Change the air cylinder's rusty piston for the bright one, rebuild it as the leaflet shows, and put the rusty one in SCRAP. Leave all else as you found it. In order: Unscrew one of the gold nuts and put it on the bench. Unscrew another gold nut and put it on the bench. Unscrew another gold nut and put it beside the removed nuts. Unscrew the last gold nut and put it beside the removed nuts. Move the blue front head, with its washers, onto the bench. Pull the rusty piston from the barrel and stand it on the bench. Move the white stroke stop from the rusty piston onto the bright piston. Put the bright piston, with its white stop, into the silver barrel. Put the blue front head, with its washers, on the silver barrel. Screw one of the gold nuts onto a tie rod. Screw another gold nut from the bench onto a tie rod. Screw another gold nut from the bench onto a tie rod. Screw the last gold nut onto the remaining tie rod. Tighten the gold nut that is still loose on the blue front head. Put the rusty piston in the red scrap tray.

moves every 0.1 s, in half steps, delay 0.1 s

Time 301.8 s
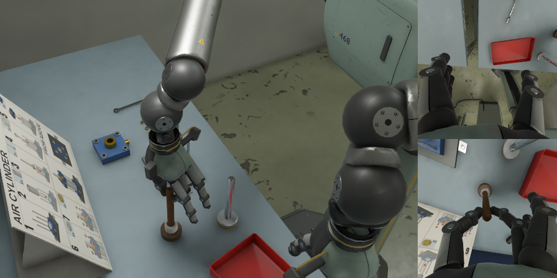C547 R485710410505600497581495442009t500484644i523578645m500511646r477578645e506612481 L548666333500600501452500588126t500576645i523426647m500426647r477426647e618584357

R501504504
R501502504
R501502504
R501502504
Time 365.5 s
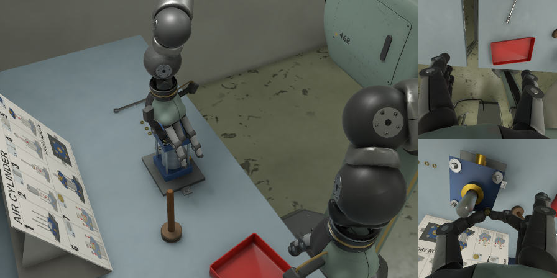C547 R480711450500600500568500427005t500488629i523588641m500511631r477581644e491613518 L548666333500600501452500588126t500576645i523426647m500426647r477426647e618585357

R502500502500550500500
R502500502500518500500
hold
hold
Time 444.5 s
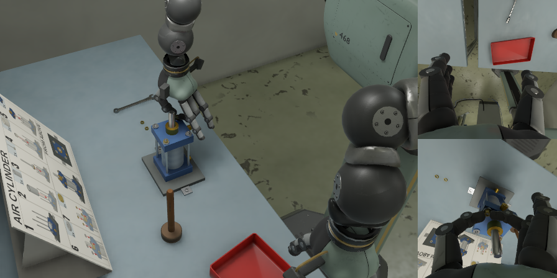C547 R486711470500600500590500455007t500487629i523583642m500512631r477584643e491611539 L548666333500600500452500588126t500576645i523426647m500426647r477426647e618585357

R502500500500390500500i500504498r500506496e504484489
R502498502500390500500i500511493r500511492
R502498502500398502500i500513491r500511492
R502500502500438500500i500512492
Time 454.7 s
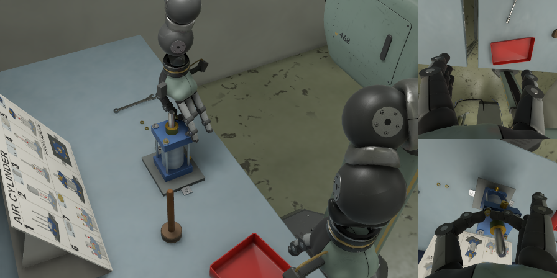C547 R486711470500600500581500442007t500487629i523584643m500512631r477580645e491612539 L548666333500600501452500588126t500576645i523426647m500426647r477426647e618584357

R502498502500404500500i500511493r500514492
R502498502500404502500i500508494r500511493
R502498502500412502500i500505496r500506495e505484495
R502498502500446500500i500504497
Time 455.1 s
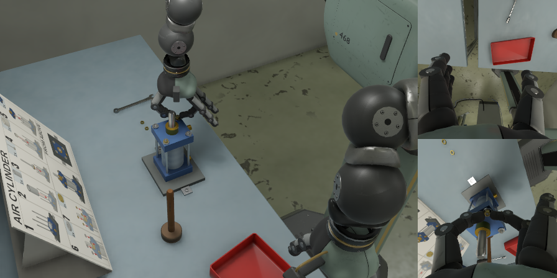C547 R486711470500600500599500511007t500487629i523595636m500512631r477593637e492609537 L548666333500600501452500588126t500576645i523426647m500426647r477426647e618584357

Ri500507494r500505496
Ri500507494r500506495
Ri500504497r500505496
Rt500501500i500505496m500498500r500504497
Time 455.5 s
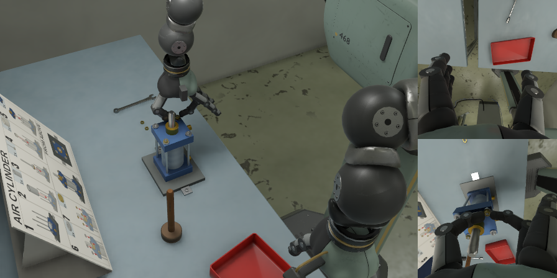C547 R486711470500600500594500535007t500487629i523598634m500512631r477599633e493607537 L548666333500600501452500588126t500576645i523426647m500426647r477426647e618585357

Rt500505500m500495500
Rm500495500r500501499
Rm500500499
Rt500501498m500496497
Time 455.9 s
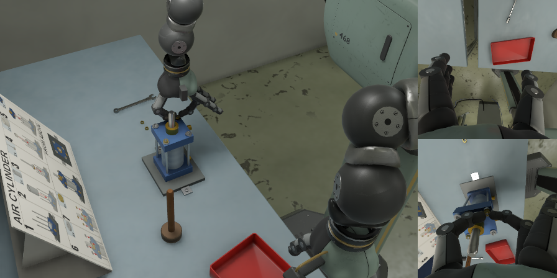C547 R486711470500600500594500534004t500489629i523601631m500510632r477602629e493607537 L548666333500600500452500588126t500576645i523426647m500426647r477426647e618585357

Rt500504497i500499501m500491495r500496504
Rt500506495i500495504m500487493r500494505
Ri500492506m500487493r500494505
R502500502498506500500t500507495i500493505r500494505
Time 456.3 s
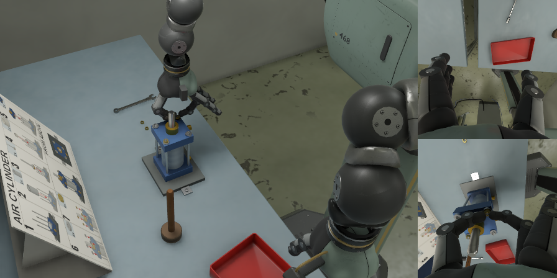C547 R486711470500600500594500534004t500488629i523598633m500510631r477598633e493607537 L548666333500600501452500588126t500576645i523426647m500426647r477426647e618585357

R502500502498540500500i500493505r500494505
R502500502500578500500i500493504r500493505
R500500502500594500500i500493504e495514497
R500500502500596500500i500493504
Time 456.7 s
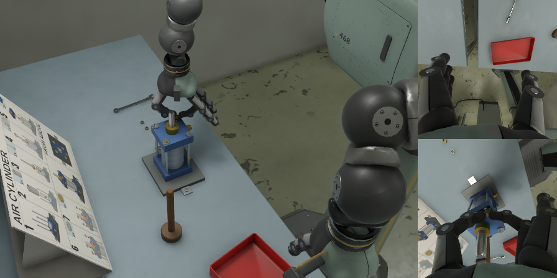C547 R486711470500600500600500495004t500488629i523589640m500510631r477591639e492609538 L548666333500600500452500588126t500576645i523426647m500426647r477426647e618585357

R502500502500598498500i500493504r500496502
R500500502500596498500i500493504r500496502e496514501
R500500502500598500500r500496503
R502500502500590500500i500497501r500495503
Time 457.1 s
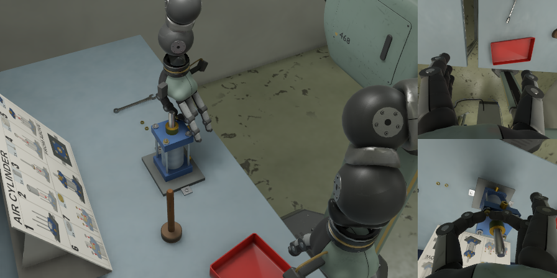C547 R486711470500600500571500429004t500488629i523581644m500510631r477586641e491612539 L548666333500600501452500588126t500576645i523426647m500426647r477426647e618585357

R502500502500556500500r500497501
R502500502500520500500t500508495i500498500r500501499
Rr500500499
Rr500497501
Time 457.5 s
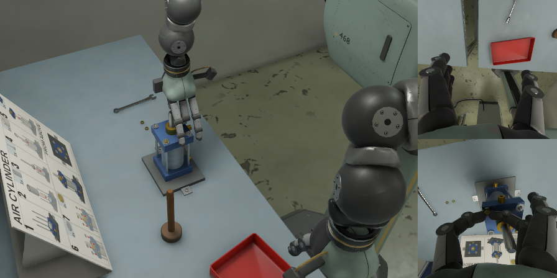C547 R486711470500600500542500409004t500488629i523578645m500510631r477584643e491614539 L548666333500600501452500588126t500576645i523426647m500426647r477426647e618585357

Rt500506496m500491495r500497501
R502500502500498500500t500502499m500497499r500501500
R502500502500488500500t500499500m500501500r500503499
R502500502500450500500e501490494
R502500502500410500500t500498500
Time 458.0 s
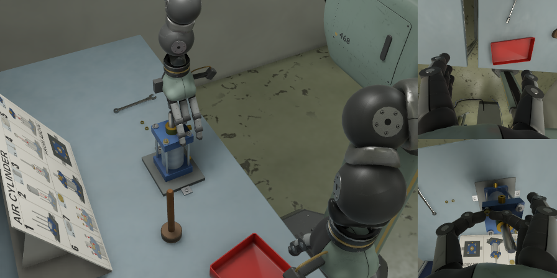C547 R486711470500600500546500411004t500488629i523577645m500510631r477583643e491614539 L548666333500600501452500588126t500576645i523426647m500426647r477426647e618585357

R502500502500394500500m500502500
R502500502498390500500i500502499r500501499e506484493
R502498502498390502500
R502498502500390502500
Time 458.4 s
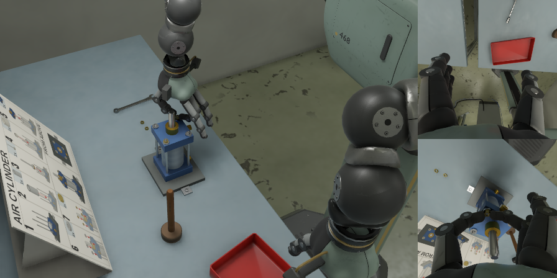C547 R486712470500600500594499466008t500487629i523577645m500512631r477584642e491610538 L548666333500600501452500588126t500576645i523426647m500426647r477426647e618585357

R502498502500388502500i500509496r500508495e504484489
R500498500500396500500i500517491r500511493
R502498500500436500500i500515491r500514491
Ri500513491r500510492
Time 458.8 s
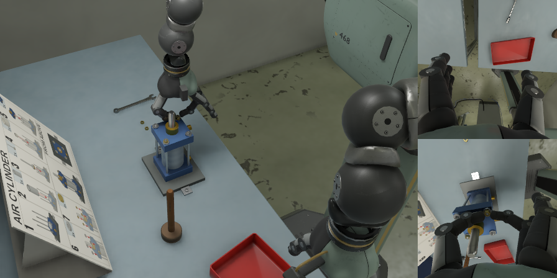C547 R486711470500600500589500545008t500486629i523587640m500512631r477590638e493607537 L548666333500600500452500588126t500576645i523426647m500426647r477426647e618584357

Ri500509493r500507494
Ri500507495
Rt500502500i500504497m500498500r500503498
Rt500505500i500502498m500495500
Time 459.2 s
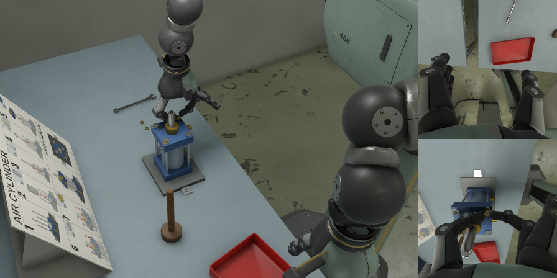C547 R486711470500600500585500553008t500486629i523601631m500512631r477601630e493607537 L548666333500600501452500588126t500576645i523426647m500426647r477426647e618585357

Rm500495500
Rt500500499m500499500
Rt500502497i500501499m500494496r500499501
Ri500500499r500497503
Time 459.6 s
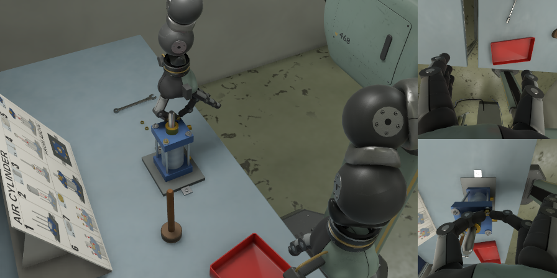C547 R486711470500600500585500553005t500488630i523600632m500511632r477603629e493606537 L548666333500600501452500588126t500576645i523426647m500426647r477426647e618584357

R502500502500506500500t500504498i500499501r500496504
R500500502500546500500i500499501m500493497r500495504
R500500502500588500500t500505498i500499501m500492496r500495504e496512501
R502500502500604500500t500505497i500498502r500497502
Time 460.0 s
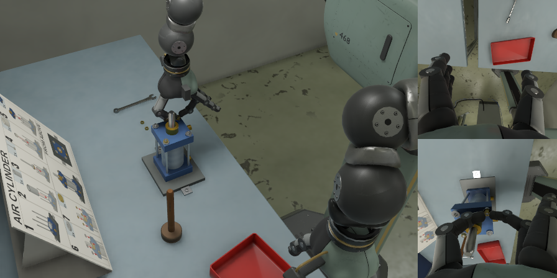C547 R486711470500600500592500539005t500488629i523597634m500511631r477598633e492608537 L548666333500600501452500588126t500576645i523426647m500426647r477426647e618585357

R502500502500610500500t500506497i500497502m500491495r500499501
R502500502500610500500i500497502m500490494e493518503
R502500502500608498500t500507496i500496502m500489494r500500499
R502500502500608498500i500494504m500488493r500499501e496514501
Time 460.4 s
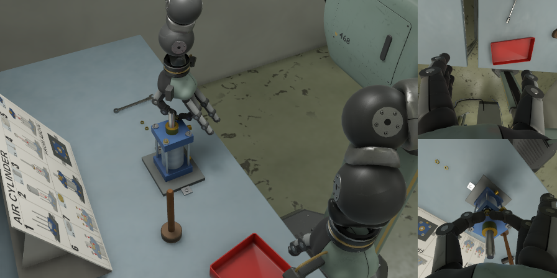C547 R486711470500600500592500460005t500488629i523594636m500511631r477593638e491611538 L548666333500600501452500588126t500576645i523426647m500426647r477426647e618584357

R502500502500602500500t500508495i500493504r500497502
R502500502500564500500i500493504m500487492r500494504
Ri500493504r500496503
Ri500493504r500497502
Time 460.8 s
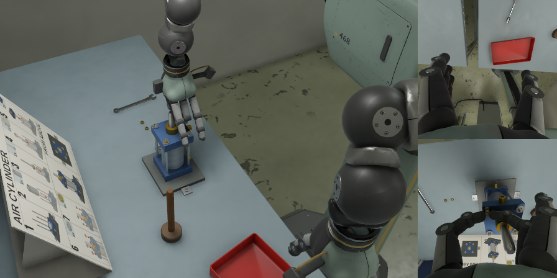C547 R486711470500600500545500411005t500488629i523586641m500511631r477590639e491614539 L548666333500600501452500588126t500576645i523426647m500426647r477426647e618585357

R502500502500500500500
Ri500496502r500501500
Rt500506496i500499500m500490494r500501499
R502500502500498500500t500502499i500501500m500496498
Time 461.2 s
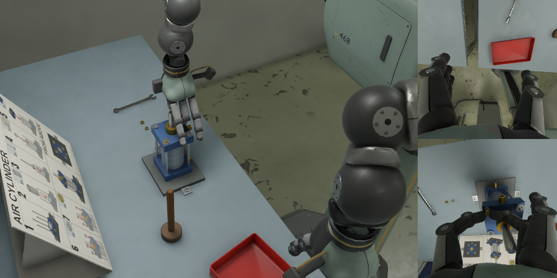C547 R486711470500600500544500410005t500488629i523580645m500511631r477587641e491614539 L548666333500600501452500588126t500576645i523426647m500426647r477426647e618585357

R502500502500490502500t500499500i500502499m500501500r500499500
R502500502500456502500r500503498
R502498502498422500500t500498500e503488496
R502498502498410500500m500501500r500505497
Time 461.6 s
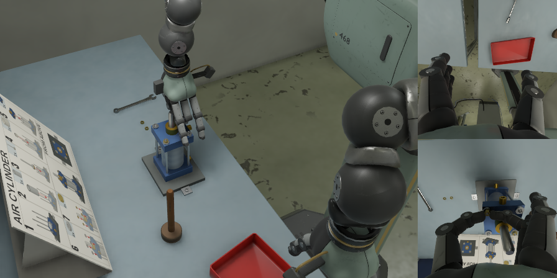C547 R486711470500600500557500418006t500487629i523581644m500511631r477583644e491613539 L548666333500600501452500588126t500576645i523426647m500426647r477426647e618585357

R502498502500406502500t500499500r500504498
R502500502500406502500i500510494r500508495e504486491
R502498500500406500500i500512493r500506496
R504498503500404500500r500507495
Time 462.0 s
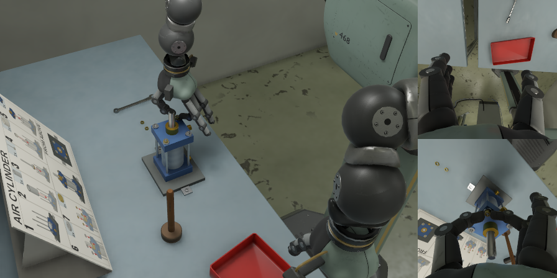C547 R486711470500600499597500475008t500486629i523583643m500512631r477588641e492610538 L548666333500600501452500588126t500576645i523426647m500426647r477426647e618585357

R502498502500410500500i500507495r500506495
R502498502500446500500i500507495e503488495
R502498502500480500500i500508494r500504497
R502500502i500507495r500505496
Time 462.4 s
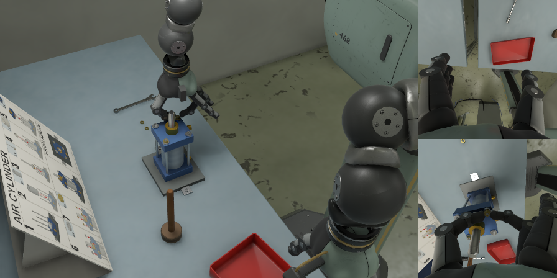C547 R486711470500600500594500534008t500486629i523595635m500512631r477593637e492607537 L548666333500600501452500588126t500576645i523426647m500426647r477426647e618585357

Ri500504496r500511491
Rt500502500i500502498m500498500r500508493
Rt500505500m500495500
Ri500503497m500495500
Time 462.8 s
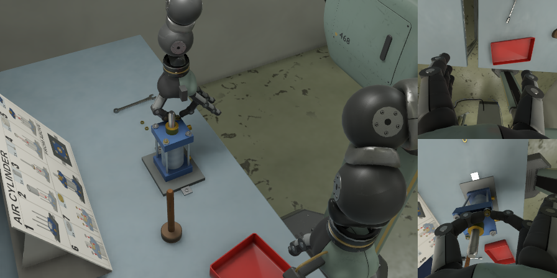C547 R486711470500600500593500536008t500486629i523599632m500512631r477600632e493607537 L548666333500600501452500588126t500576645i523426647m500426647r477426647e618585357

Rt500504500m500500499
Rt500501498m500495497r500499500
Rt500502497i500501499m500494496r500496504
R502500502500508500500i500499500m500493497r500495504
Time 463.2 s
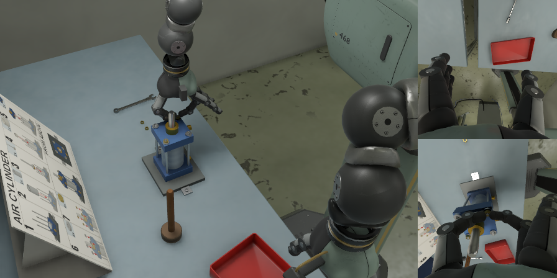C547 R486711470500600500594500535004t500489629i523599633m500511631r477601630e493607537 L548666333500600501452500588126t500576645i523426647m500426647r477426647e618585357

R502500502500542502500t500503498r500495504
R502498502500578500500t500504498i500499500m500493497r500496503
R502500502500596500500i500501500e495514503
R500500502500596500500t500505497i500501499m500492496r500501499
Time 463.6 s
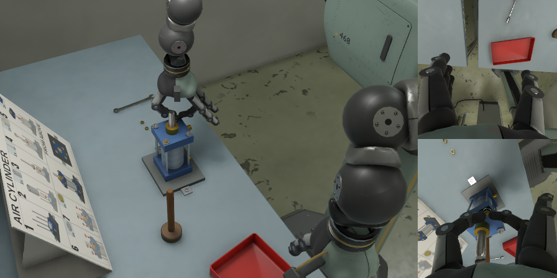C547 R486711470500600500600500495004t500488629i523593637m500510631r477593637e492609538 L548666333500600501452500588126t500576645i523426647m500426647r477426647e618585357

R500500502500596500500t500506497i500500499m500491495r500501499
R500500502500598500500t500506496i500497502m500490494r500501499e494516499
R500500502500598500500t500507496i500493504m500489494r500501499
R500500502500592500500
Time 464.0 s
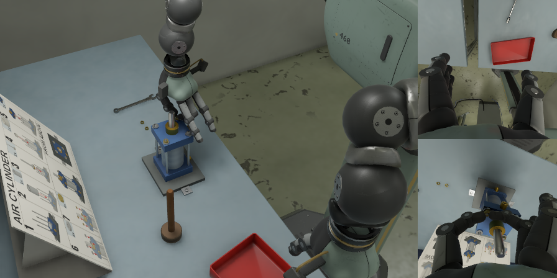C547 R486711470500600500571500429004t500488629i523592637m500510631r477589640e491612538 L548666333500600500452500588126t500576645i523426647m500426647r477426647e618585357

R500500502498558500500t500508495i500493504m500488493r500501499
Ri500493504
R502500502500502500500i500493504r500502499
Ri500494503
